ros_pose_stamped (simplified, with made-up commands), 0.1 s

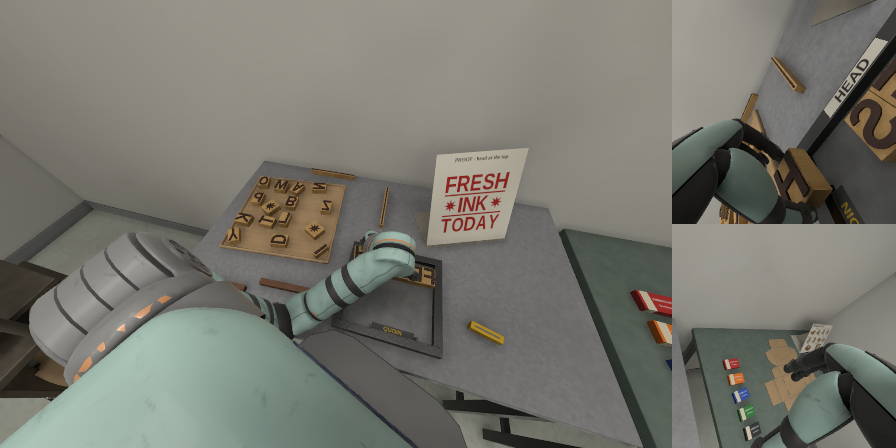R 398 -305 1459, 0 0 -100, 77 -64 0, 81, tips 13 -10 103, 18 89 104, 3 90 105. L 362 177 945, -16 31 -94, -88 -48 -1, 30, tips 13 -10 104, 13 -67 105, 5 -38 53. Base. Head 35 50. Camera 72 44 1473, 50 37 -78, 58 -81 -2
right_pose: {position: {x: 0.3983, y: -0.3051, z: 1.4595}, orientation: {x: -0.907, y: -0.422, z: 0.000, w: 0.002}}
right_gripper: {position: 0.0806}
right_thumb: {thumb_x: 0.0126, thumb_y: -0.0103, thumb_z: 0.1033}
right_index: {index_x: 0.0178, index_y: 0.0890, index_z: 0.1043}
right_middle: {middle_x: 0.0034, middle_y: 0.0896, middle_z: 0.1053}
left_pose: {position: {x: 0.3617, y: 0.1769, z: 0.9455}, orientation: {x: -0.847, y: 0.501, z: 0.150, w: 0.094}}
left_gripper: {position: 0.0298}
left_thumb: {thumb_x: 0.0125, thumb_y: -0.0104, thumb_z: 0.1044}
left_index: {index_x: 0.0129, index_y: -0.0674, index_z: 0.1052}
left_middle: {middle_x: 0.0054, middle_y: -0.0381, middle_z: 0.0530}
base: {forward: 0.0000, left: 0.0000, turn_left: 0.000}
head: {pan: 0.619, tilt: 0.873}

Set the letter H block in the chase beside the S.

right_pose: {position: {x: 0.3984, y: -0.3051, z: 1.4594}, orientation: {x: -0.907, y: -0.422, z: 0.001, w: 0.002}}
left_pose: {position: {x: 0.3729, y: 0.1487, z: 0.9392}, orientation: {x: -0.815, y: 0.552, z: 0.143, w: 0.098}}
left_gripper: {position: 0.0148}
left_thumb: {thumb_x: 0.0135, thumb_y: -0.0275, thumb_z: 0.1022}
left_index: {index_x: 0.0138, index_y: -0.0497, index_z: 0.1022}
left_middle: {middle_x: 0.0054, middle_y: -0.0381, middle_z: 0.0529}
head: {pan: 0.618, tilt: 0.872}
